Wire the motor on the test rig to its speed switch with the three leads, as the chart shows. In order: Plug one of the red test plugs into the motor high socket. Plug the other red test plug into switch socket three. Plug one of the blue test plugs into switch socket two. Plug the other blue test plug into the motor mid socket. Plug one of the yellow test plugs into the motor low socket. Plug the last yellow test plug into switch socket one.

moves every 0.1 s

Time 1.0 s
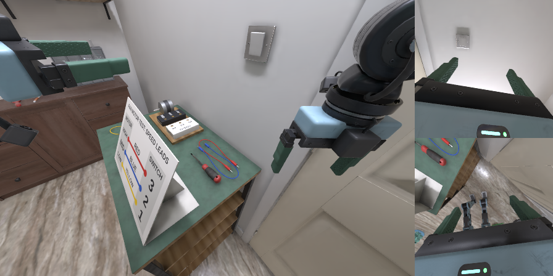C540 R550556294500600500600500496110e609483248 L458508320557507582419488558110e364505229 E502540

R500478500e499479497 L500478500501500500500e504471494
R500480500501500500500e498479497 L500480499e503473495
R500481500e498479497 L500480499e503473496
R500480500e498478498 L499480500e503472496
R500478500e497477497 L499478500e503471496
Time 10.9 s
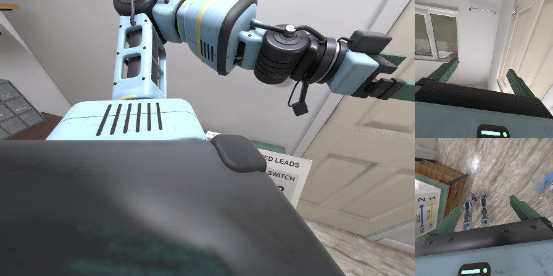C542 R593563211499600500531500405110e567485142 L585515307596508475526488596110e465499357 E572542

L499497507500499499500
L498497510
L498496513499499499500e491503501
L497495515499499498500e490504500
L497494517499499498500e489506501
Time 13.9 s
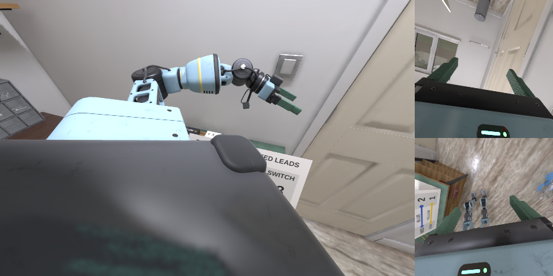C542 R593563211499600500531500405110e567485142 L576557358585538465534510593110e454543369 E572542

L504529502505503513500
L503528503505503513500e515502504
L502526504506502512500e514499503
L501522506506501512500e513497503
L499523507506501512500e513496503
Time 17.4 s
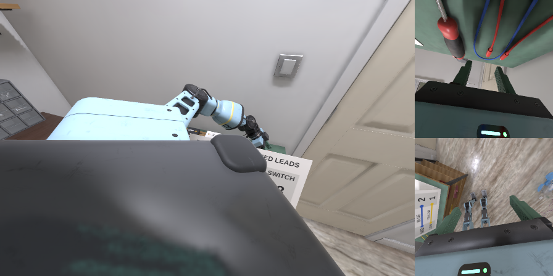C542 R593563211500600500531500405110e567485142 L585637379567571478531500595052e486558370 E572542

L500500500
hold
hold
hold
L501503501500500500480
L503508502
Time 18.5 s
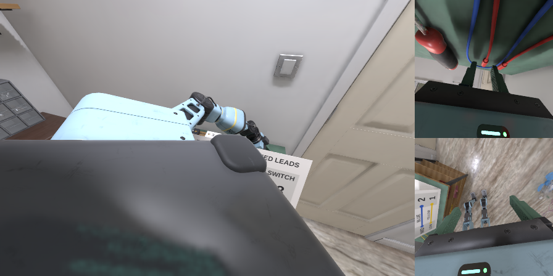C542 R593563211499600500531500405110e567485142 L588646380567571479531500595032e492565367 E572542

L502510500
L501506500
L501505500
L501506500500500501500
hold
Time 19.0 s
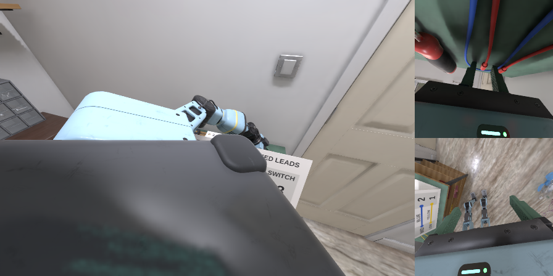C542 R593563211500600500531500405110e567485142 L589648381568570478530500595033e494567367 E572542

hold
L500503500
L500501500500500501467
L500500500
hold
hold
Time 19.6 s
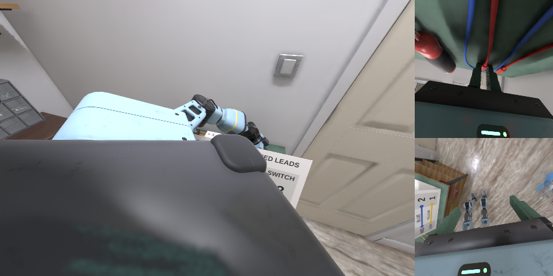C542 R593563211499600500531500405110e567485142 L588648380567571478530500595011e493566366 E572542

hold
hold
L500499501
L500494501
L499486501e496487504
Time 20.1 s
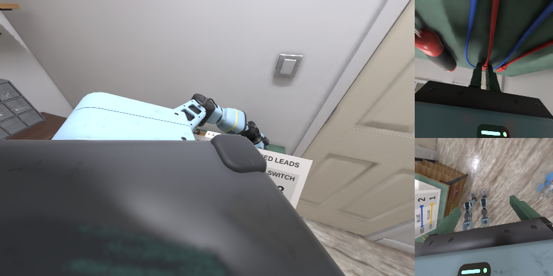C542 R593563211499600500531500405110e567485142 L588646381567571479530500595010e493566367 E572542

L498474502e492479506
L498464503501501500500
L497454505504503500500
L495449505506505502500
L493446507510508503500
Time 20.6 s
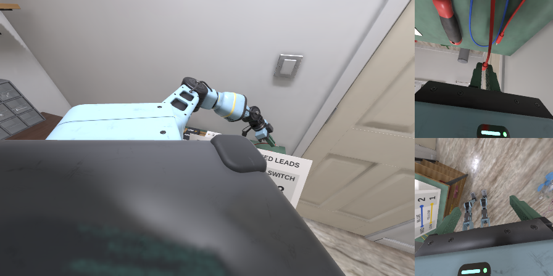C542 R593563211499600500531500405110e567485142 L587623383565573480535494593010e486552370 E572542

L492448508515511504500
L490448510518513504500
L488449512520515505500
L482453515520516505500e484481500
L477458518520517505500e483487500
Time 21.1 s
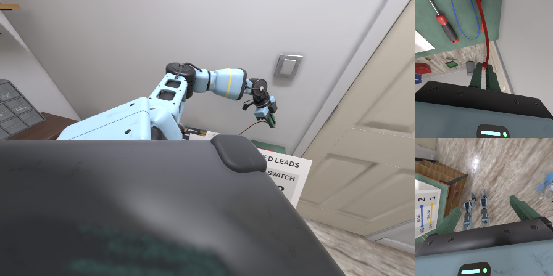C542 R593563211499600500531500405110e567485142 L579597389555583492559468574010e477540371 E572542

L470465522520518505500e476494499
L463475525520517505500
L458484527520517505500
L454494529519517505500
L454501530519517505500
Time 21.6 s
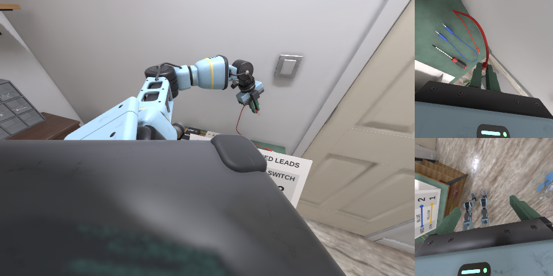C542 R593563211499600500531500405110e567485142 L557587404547588507581454536010e462541371 E572542

L453505530519518505500
L453508529519518505500
L452509529519517505500
L453510528520517505500e468519487
L453511526520517505500
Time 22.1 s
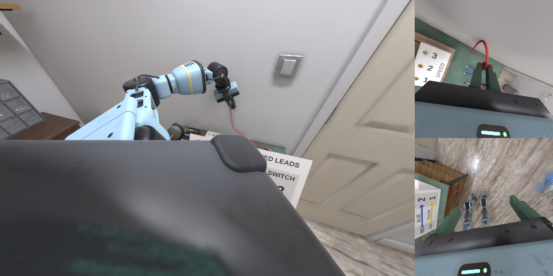C542 R593563211499600500531500405110e567485142 L531592419544587524590457491010e444549366 E572542

L453516522520517505500
L454519518520517505500
L458525509520516505500e467518476
L464530500520515505500e466518475
L471536491521515505500e468517473
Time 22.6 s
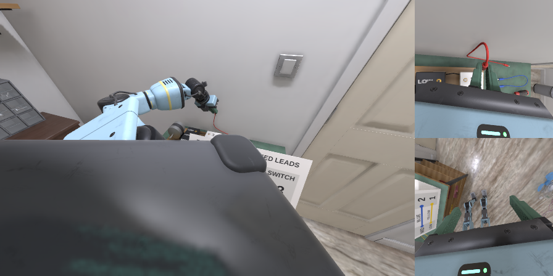C542 R593563211499600500531500405110e567485142 L509605424545579542584477451010e426559354 E572542

L477539485520515506500e471514473
L484538482517513505500e478508478
L491533484514510503500e485499486
L495526488510507502500e493493495
L498516493506504501500e497493499
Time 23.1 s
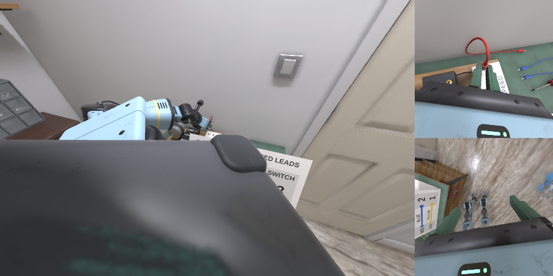C542 R593563211500600500531500405110e567485142 L502622416549569552574499432010e416561345 E572542

L499509497502502501500
hold
L500499500500500500500
hold
hold
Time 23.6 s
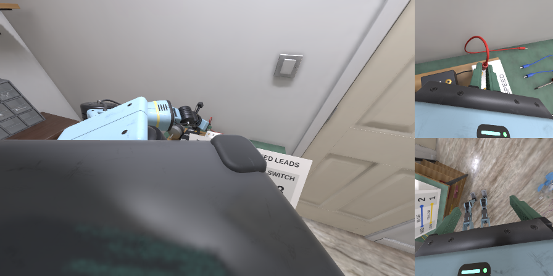C542 R593563211499600500531500405110e567485142 L502623415549569553573500432010e416560345 E572542

L498495498
L495490495
L492482490
L489475486500500501500
L486471481498500503500e484485484
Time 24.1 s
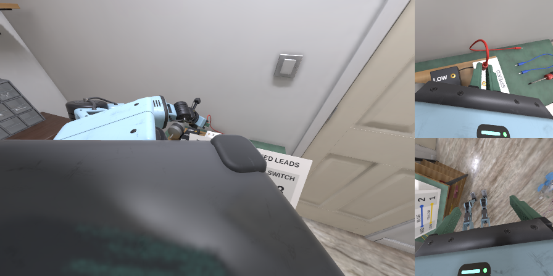C542 R593563211499600500531500405110e567485142 L498614410548570553573501432010e411556341 E572542

L483470478495500504500
L481473475492500506500e488466488
L481478473491501509500e491461490
L483482475491501509500
L484485478491500508500
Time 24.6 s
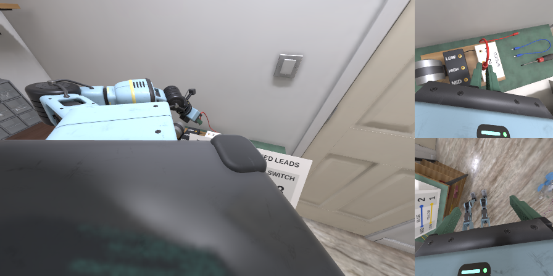C542 R593563211499600500531500405110e567485142 L489602398540581543573501431010e405541334 E572542

L488489484493500506500
L492493490495500504500
L496497495
hold
hold
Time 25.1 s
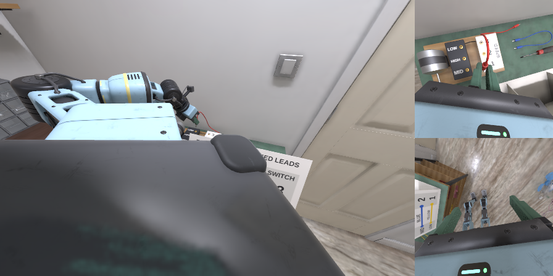C542 R593563211499600500531500405110e567485142 L485598393534587536573500431010e404537331 E572542

hold
hold
hold
hold
hold
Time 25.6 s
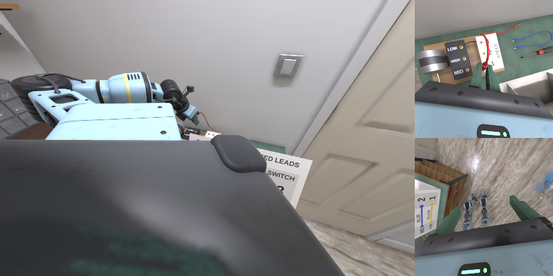C542 R593563211499600500531500405110e567485142 L485598393534587536573500431010e404537331 E572542

L499498499
L497497497
L494495494
L493493492
L492494495
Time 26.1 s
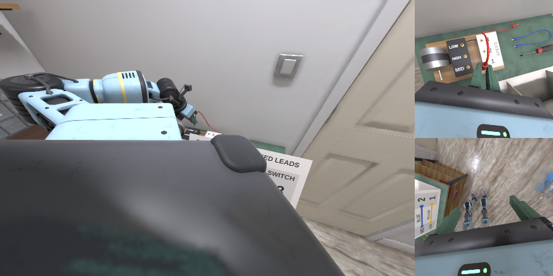C542 R593563211499600500531500405110e567485142 L483596391534586537573500432010e402535328 E572542

L492497500500499501500e496501495
L493504511500497501500e500504502
L493511520501495500500e504505508
L494521527503493499500e506509511
L494527530505491497500e506514512
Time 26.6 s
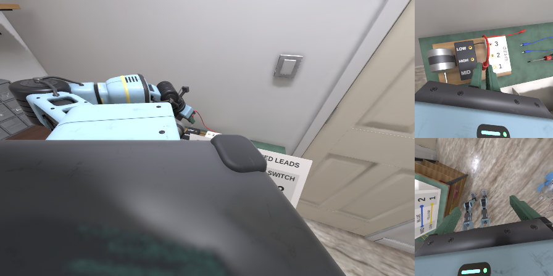C542 R593563211499600500531500405110e567485142 L479602400531585542578501438010e403538330 E572542

L495534528507490495500e505521509
L495536525510490494500e501529503
L497535519512491493500e500538497
L499532514511493492500e499542492
L499525508508495494500e499538489
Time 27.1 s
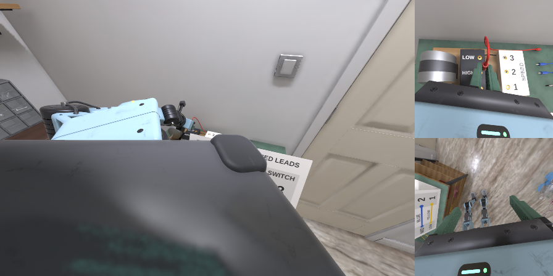C542 R593563211499600500531500405110e567485142 L477621410533573560587501451010e404554331 E572542

L500516504505497496500
L500509501503499498500
hold
hold
hold
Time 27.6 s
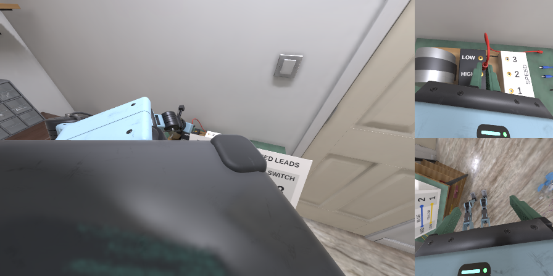C542 R593563211499600500531500405110e567485142 L477624411534569564588501452010e404562328 E572542

L500502499
L499505498
L498508497499500500500
L498510497
L499510498
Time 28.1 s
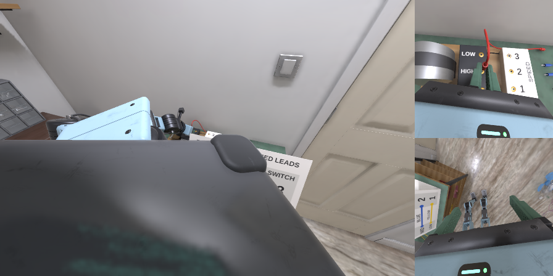C542 R593563211499600500531500405110e567485142 L477627410534570563588500452011e404563328 E572542

L499509499
L500508500
L500507500
L500505500
L500504500
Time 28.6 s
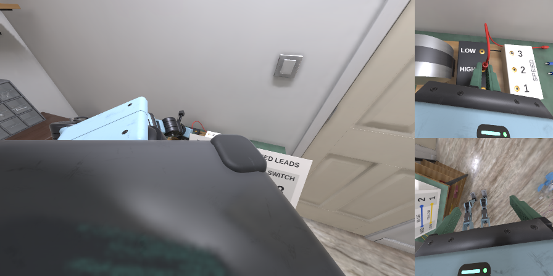C542 R593563211499600500531500405110e567485142 L477631410534570563588500452010e404565328 E572542

hold
hold
hold
L500505500
L500508500
L500511501498500501500
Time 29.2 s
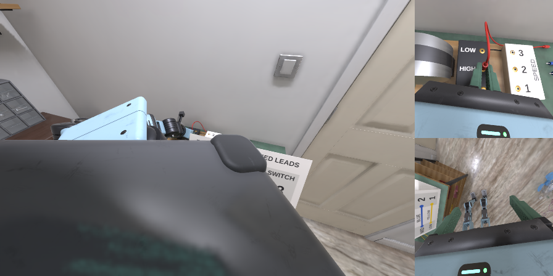C542 R593563211499600500531500405110e567485142 L477632410534569563588500452010e404566327 E572542

L500511501
L500511501497499502500
L500512501
L500509500499500500500
L499508500501500499500
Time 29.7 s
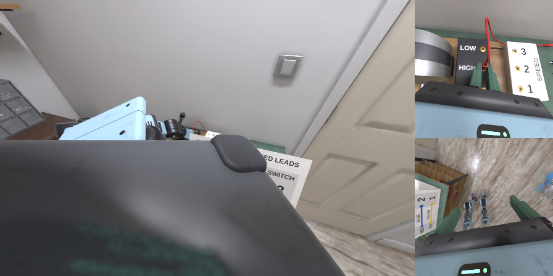C542 R593563211499600500531500405110e567485143 L477634410533570563588501453010e405567329 E572542

L499508500502500498500
L499507500502500498500
L499504500499500500500
L499501500496500502500e501492507
L500499500496500502500
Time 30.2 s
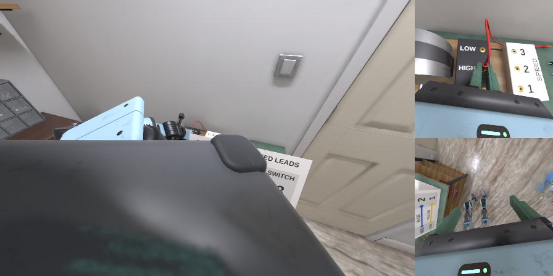C542 R593563211499600500531500405110e567485142 L477634409535569564588500452011e405568326 E572542

L500497500
hold
hold
L500498500
L499500500501500500521
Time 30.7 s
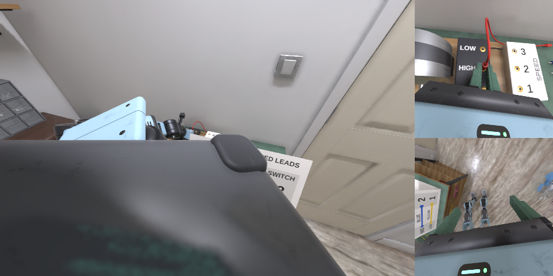C542 R593563211500600500531500405110e567485142 L477634409534570563588500452011e405567328 E572542

hold
hold
L500501499
L500500499
L500494498499499500500
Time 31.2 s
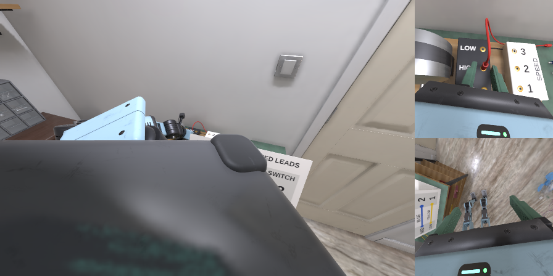C542 R593563211499600500531500405110e567485142 L477634409534570563588500453032e405568327 E572542

L500487496497498499500
L502478493495495497500
L504471493492492495505e496485500
L508465494488488492500e499485504
L512463495485486490500e503488509
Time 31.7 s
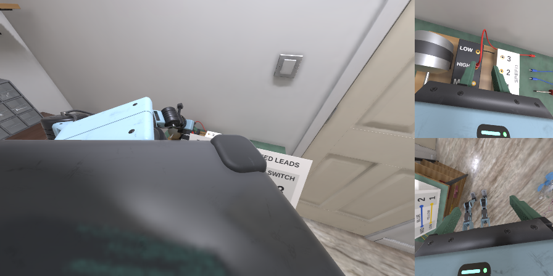C542 R593563211499600500531500405110e567485142 L479618406532576557593485468037e403560328 E572542

L515464497483484489500e506491513
L518466499483482489500e510495518
L522469500483481490500e514499522
L525470502484481489500
L528474503484481489500
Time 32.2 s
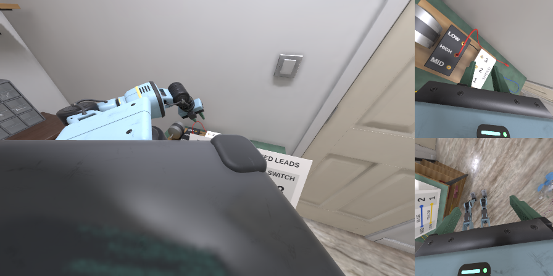C542 R593563211499600500531500405110e567485142 L490601406532584543592461509037e409558337 E572542

L531477504484480489500
L534483505484480490500e526498529
L537489505485480490500e528497528
L539495505485479489500e529496526
L539503505485479489500e528496523
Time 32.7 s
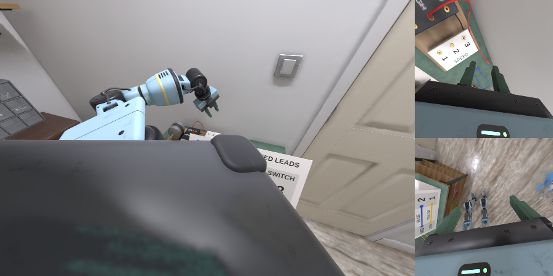C542 R593563211499600500531500405110e567485142 L510595409535588531570454554037e423555353 E572542

L538509505486479489500e526496520
L536515505486479489500e525495518
L533522504486479489500
L531526504486479489500
L528529504486479488500
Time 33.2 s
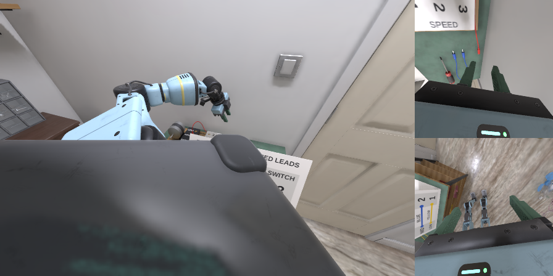C542 R593563211500600500531500405110e567485142 L528605411543588523533461586037e437553362 E572542

L525531503486479488500
L523534503486480488500
L521535503486480488500
L520537503486480487500
L518537502486481487500
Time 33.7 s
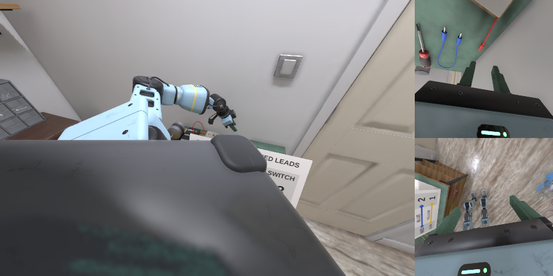C542 R593563211500600500531500405110e567485142 L541624413554582518491484598037e448549367 E572542

L515534502488484489500
L513530502490487491500
L509524502493490493500e521503503
L506516502496493496500e512505501
L502508501498497498500
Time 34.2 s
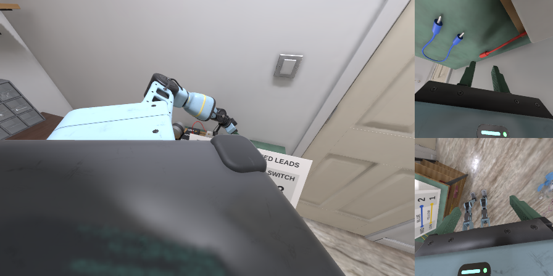C542 R593563211500600500531500405110e567485142 L546636414561577518471500596037e460549370 E572542

L501502500
hold
hold
L502504501
L504509502
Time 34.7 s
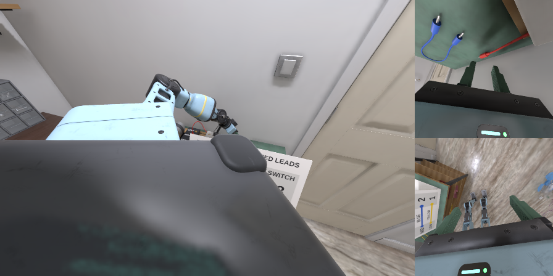C542 R593563211500600500531500405110e567485142 L547638414562577518471500596037e461550370 E572542

L507516502
L509520502
L508519502
L505516501
L502511501
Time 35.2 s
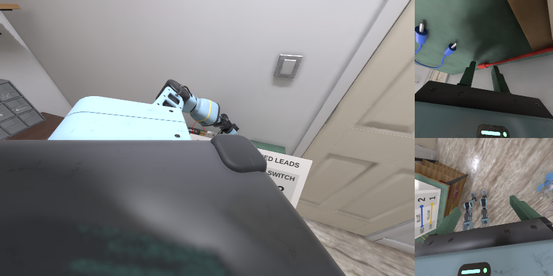C542 R593563211499600500531500405110e567485142 L551647415562577518472500596037e469555371 E572542

L501507500
L500504500
L500502500501500500480
L500500499
L501500497
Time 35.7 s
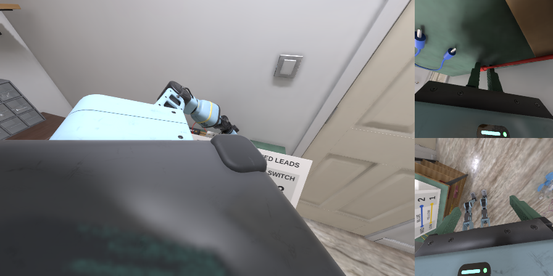C542 R593563211499600500531500405110e567485142 L551648415562576519472499596017e470556371 E572542

L501500497
L501500496
L501501497
L501502499
L500503500
